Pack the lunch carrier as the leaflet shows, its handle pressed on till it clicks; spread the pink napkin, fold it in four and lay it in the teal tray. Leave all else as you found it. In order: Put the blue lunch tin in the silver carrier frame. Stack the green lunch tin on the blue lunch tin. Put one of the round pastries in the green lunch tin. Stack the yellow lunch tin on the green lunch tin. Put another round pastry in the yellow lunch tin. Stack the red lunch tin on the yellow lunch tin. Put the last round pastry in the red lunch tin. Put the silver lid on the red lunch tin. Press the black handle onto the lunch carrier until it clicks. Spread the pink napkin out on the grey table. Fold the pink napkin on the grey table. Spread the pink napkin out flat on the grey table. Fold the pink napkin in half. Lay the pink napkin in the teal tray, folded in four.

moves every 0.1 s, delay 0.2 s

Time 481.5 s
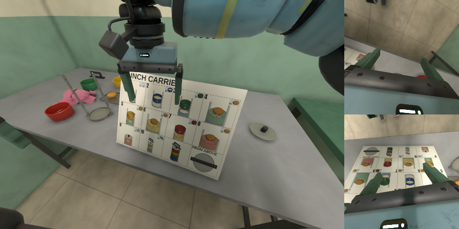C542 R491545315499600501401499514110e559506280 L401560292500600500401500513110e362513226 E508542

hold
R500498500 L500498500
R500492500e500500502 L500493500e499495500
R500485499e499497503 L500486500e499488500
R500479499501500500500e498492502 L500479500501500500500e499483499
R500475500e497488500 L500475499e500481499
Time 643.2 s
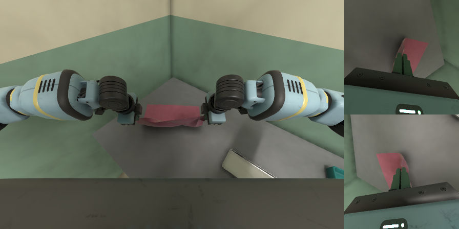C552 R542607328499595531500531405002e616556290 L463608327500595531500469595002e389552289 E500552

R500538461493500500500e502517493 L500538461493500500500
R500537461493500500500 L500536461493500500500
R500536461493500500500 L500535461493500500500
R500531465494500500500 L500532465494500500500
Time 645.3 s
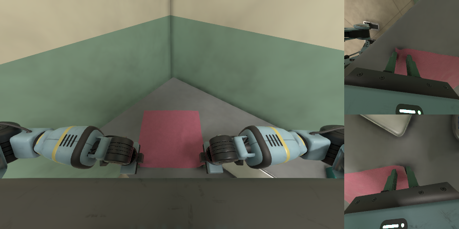C552 R542641291500599512500512401026e618575282 L463642291500599513500487599026e388572282 E500552

R500469507499500500500 L500469507498500500500
R501466526498500500508e501474510 L500467525498500501513
R500468540497500500500 L500469540497500501500
R499472547497500500508 L500472548497500500522
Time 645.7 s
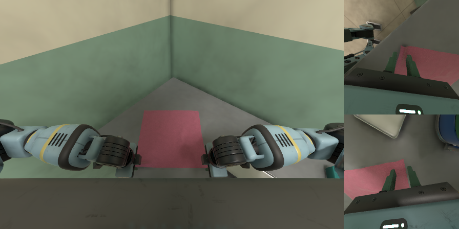C552 R542632289500599511500511401032e619572283 L463633289500599511500489599026e387569283 E500552

R499481550497500500500 L501480551496500500500
R499487553496500500508 L501486553496500500511e511486513
R499493554496500500500 L500493553497500500500e514490513
R500497552497500500504 L500498551497500500503e516495513
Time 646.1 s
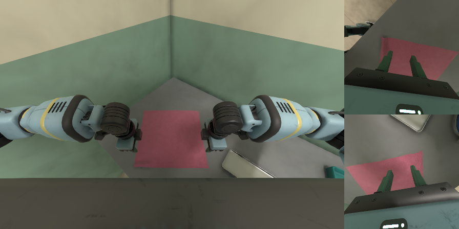C552 R542621308500600507500507400048e617563288 L463622308500600506500494600048e388560288 E500552

R500500540498500500500 L500500540
R500501526 L500501527499500500500
R500500513500500500500 L500499514
R500500505 L500499505500500500500
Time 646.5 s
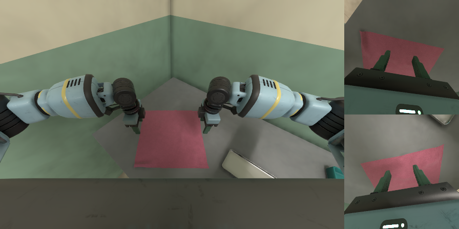C552 R541618328499600501500501400060e611560293 L463620328500600501500499600060e395557292 E500552

L500500502
hold
hold
R500500500
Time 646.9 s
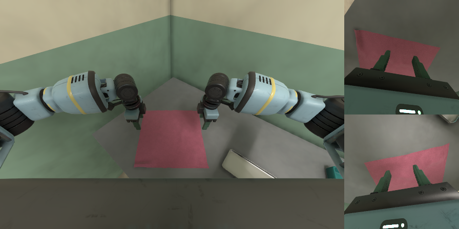C552 R541618332499600501500501400060e609560294 L463619332500600500500500600060e396557294 E500552

Re499495501
Re499486503
Re499478504
Re498474505
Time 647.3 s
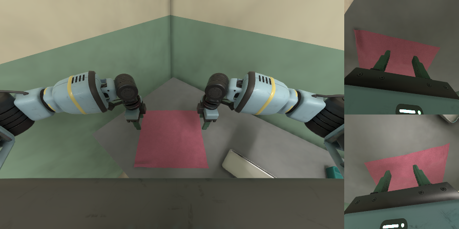C552 R541618332499600501500501400060e609560294 L463619332500600501500499600060e396557294 E500552

Re498473504
Re495473504
R500500500e494473504
R500500500499500500500e492473504
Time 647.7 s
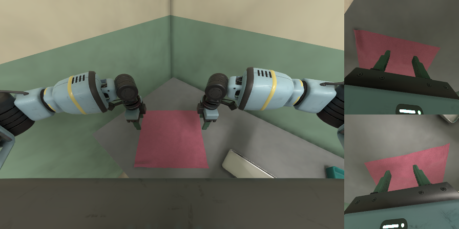C552 R541619332499600501500501400060e608550296 L463620332500600501500499600060e396557294 E500552

R500501499e492475503
Re491473502 L500499500
Re490477502
hold
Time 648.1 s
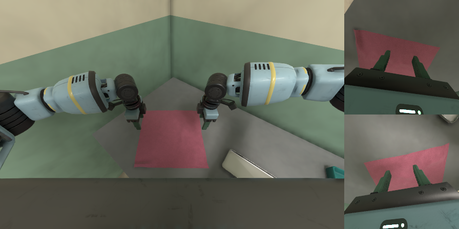C552 R541619332499600500500500400060e605538298 L463620332500600501500499600060e397557294 E500552

hold
hold
R501500500
hold
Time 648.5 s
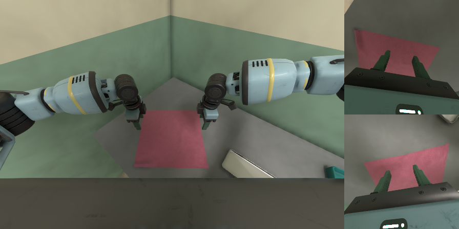C552 R541619332499600500500500400060e603532298 L463620332500600501500499600060e396557294 E500552

R500503500500500500491 L500503500500500500491
R499512499 L499512499
R499524498500500499493 L499524498500500500494
R498538497e490518507 L498537497499500500500
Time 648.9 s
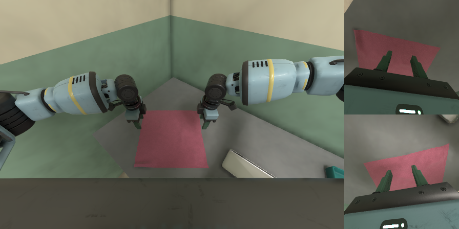C552 R541620332499600500500500400051e603533298 L463621332500600501500499600051e396557294 E500552

R498545497e489522507 L498545497
R498542497e491523505 L498542498
R499532498e494519503 L499531499
R500521499e496512502 L500520499
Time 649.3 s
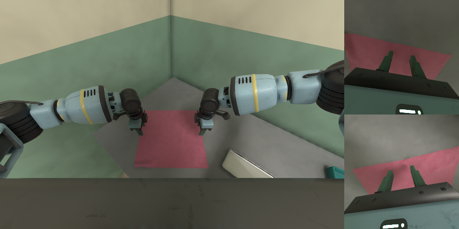C552 R541636331501600500500500400046e600540300 L462637331500600499500501600045e397565293 E500552

R500511499 L500512499
R500503501
hold
hold
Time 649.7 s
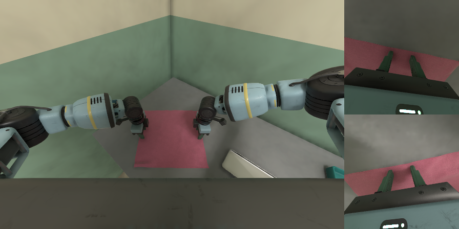C552 R540644331500600500500500400046e597546302 L462644331500600500500500600045e399569292 E500552

R500502500
R500503500500500500490 L500503500500500500490
R500503500499500500490 L500503500500500500490
R500503500499500500490 L499503500500500500490
R500503500499500500490 L499503500500500500490
R500503499500500500490 L499503500500500500490
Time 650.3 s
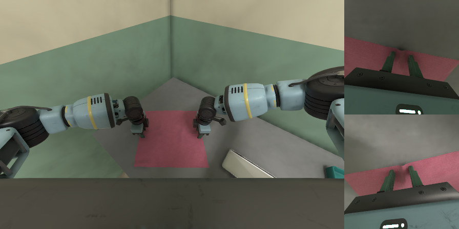C552 R540644331500600500500500400036e597546302 L463644331500600500500500600036e399569293 E500552

R500503499500500500490 L500503500500500500490
R501503499499500500490 L500503500500500500490
R501503500499500500492 L499503500499500500492
R501503500499500500492 L499503500499500500494
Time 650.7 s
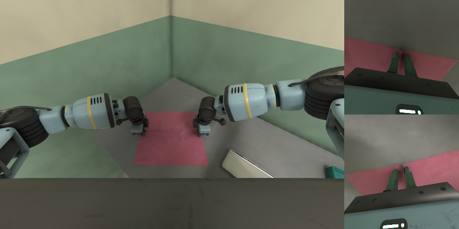C552 R540644331500600501500501400017e597546302 L462644331500600500500500600016e399569292 E500552

hold
hold
hold
hold
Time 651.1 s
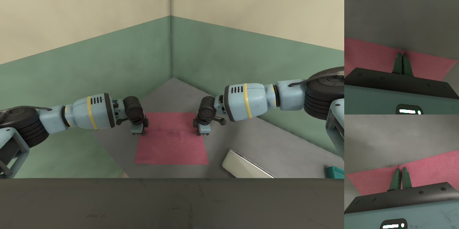C552 R540644331500600500500500400006e597546302 L462644331500600500500500600003e399569293 E500552

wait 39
R500494502502501500500 L500494502502500500500
R500483505504501500500 L500483505504500500500
R500467510507500500495 L500466510507500500500
R500457514509499500500e508471495 L499456514509500500500e493477502
R500455522510500500500e505471495 L500454523510500500500e496475503
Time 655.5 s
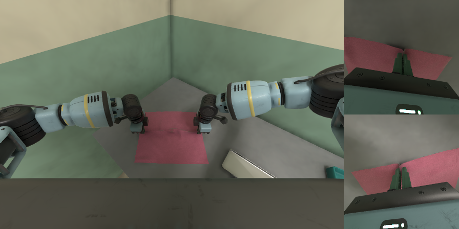C552 R540638332500600504500504400005e598544301 L462639332500600504500496600002e398567292 E500552

R500457530510500500500e503476495 L500457530510500500500e500478504
R500458537511500500500e501478496 L500458536511500500500
R500459538511500500500e499481497 L500458538512500500500
R500459537511500500500e498483497 L500459537512499500500
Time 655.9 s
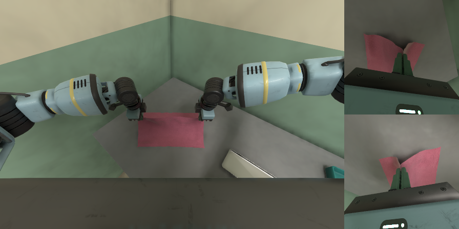C552 R540619343500598519500519402002e601533299 L462620343500598519500481598002e396558293 E500552

R500461535512500500500e497483497 L501460535511500500500
R500476525509500500500 L500476525509500500500
R499495511506500500500 L500495511506500500500
R500513493 L500513492
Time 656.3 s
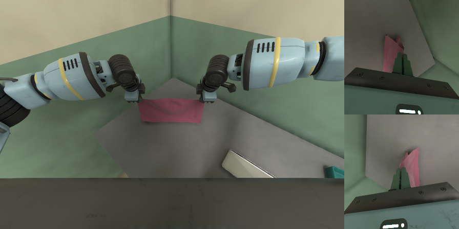C552 R540603358500594535500535406002e600525298 L462603358500594535500465594002e398550296 E500552

R500527475500500500500 L500527474500500500500
R501532461498500500500 L500532461497500500500
R500529455496500500500e508508498 L500530456496500500500
R500528452494500500500e508508498 L500529452495500500500
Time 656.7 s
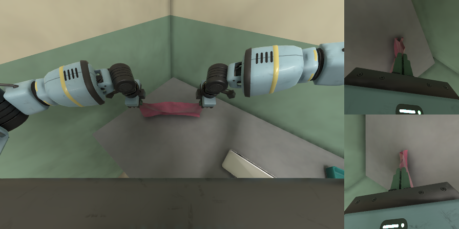C552 R540609352500593538500538407002e601526298 L462609352500593538500462593002e396553294 E500552

R500527452494500500500e506508499 L499528452494500500500
R501529452493500500500e505512500 L500529453493500500500
R500530453493500500500e504518501 L500530454493500500500
R500532457493500500500e508531500 L500532456493500500500
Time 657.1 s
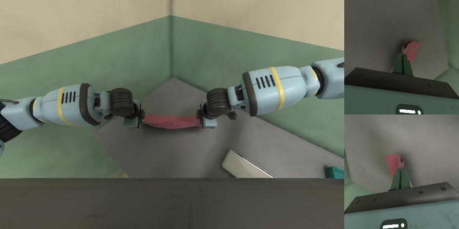C552 R541621332500595531500531405002e604530297 L462622332500595531500469595002e391559290 E500552

R500533460494500500500 L500532459493500500500
R500530464495500500500 L501530464495500500500
R500524470497500500500 L500524470497500500500e499512495
R500517479 L500517479
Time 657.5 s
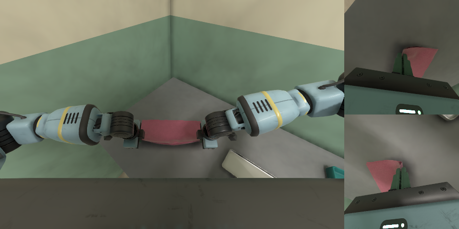C552 R541635314500598522500522402002e607541297 L462635314500598522500478598002e389566286 E500552

R500511486 L500511487
L500505494
R501502498 L500502498
hold
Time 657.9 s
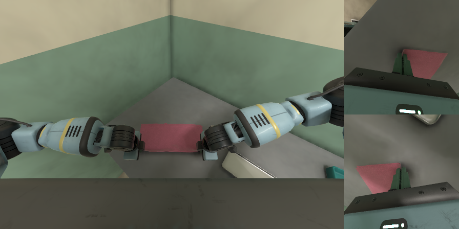C552 R540641306500598520500520402002e606548297 L462642306500598520500480598002e388570284 E500552

hold
R500501500500500500522 L500500500500500500522
hold
hold
hold
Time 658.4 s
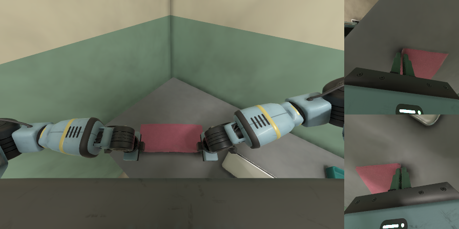C552 R541642305500598520500520402011e606548297 L462642305500598520500480598015e388570284 E500552

hold
R500499495 L500500497
R500496489 L500499494
R499488484500501500500 L500496489
R498480482500502500503 L500492487
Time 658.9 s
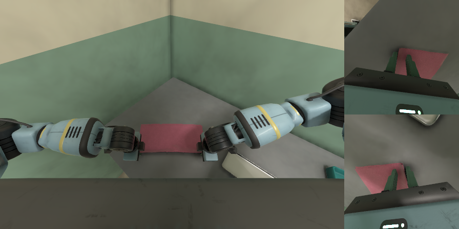C552 R541642305500598520500520402024e606548297 L462642305500598520500480598024e388571284 E500552

R496476485499507500500e498487501 L501486490499499500500
R493476488498512500503 L502481496499497499503
R489480491497515500500 L504480506499495499500
R488485491497517500503 L506481515499492499505
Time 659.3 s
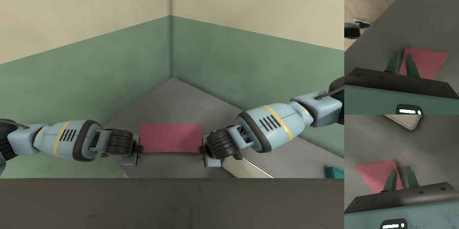C552 R540634298501598520495520402027e607545297 L463638301500598520499480598024e387570284 E500552

R487487491498519500500 L509483525498489499500
R486487492498519501503 L511486530498488498503
R485489494497519501500 L512488532498488498500
R484490496497519501504e484497507 L513487532498489498504e517492514
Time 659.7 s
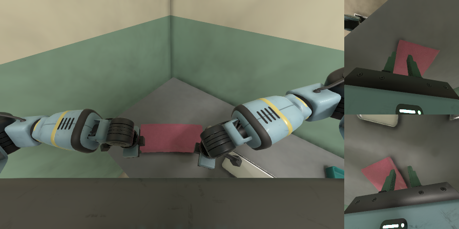C552 R535627294505599516471516406033e602543300 L465630306499598518488482598030e390567287 E500552

R483490497498518501500 L516488530498490498500
R482490498498518501503 L518488529498492498504
R482493498498519501500 L521489529498493498500
R482494500498518502503 L523490528498495499504
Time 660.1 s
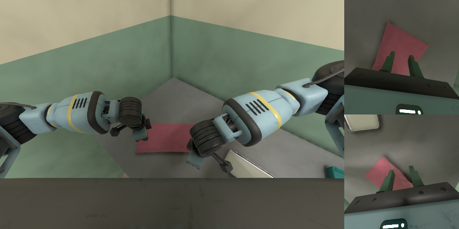C552 R528622292507599511446513417040e595543302 L471625320500599515471486595037e397564293 E500552

R482496503498518502500 L526492526497499499500
R482498505499519502503 L528494525497502499505
R481500506499519502500 L528497522497505499500
R481500507499518502503 L527499518497507500504
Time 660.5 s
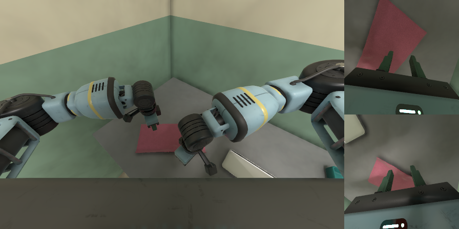C552 R520619292507600506425509435046e589544304 L481621332501599510465491593045e408563299 E500552

R482500508499518502500e488503503 L524500513497509500500
R483500510499518502504e489502503 L521499510498511501503
R484500512499518502500e491503502 L517500507498512501500e520495505
R484500513499519503503 L514500504498513501500
